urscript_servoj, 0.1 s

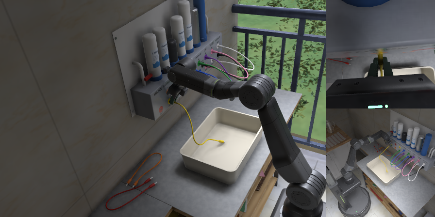R joints 6 37 48 2 70 -5, 727 -124 1130, 42 -1 -91, -1 -100 0, 12. Torso joints 403. Base. Camera -32 890 1992, 52 -63 -58, -82 -55 -13
servoj([0.0994, 0.6432, 0.8463, 0.0360, 1.2227, -0.0942])
rq_move(226)
set_torso([0.403])
set_base([0.000, 0.000, 0.0000])

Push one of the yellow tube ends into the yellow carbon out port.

servoj([0.0996, 0.6421, 0.8475, 0.0364, 1.2239, -0.0945])
rq_move(189)
set_base([0.000, 0.000, -0.0003])
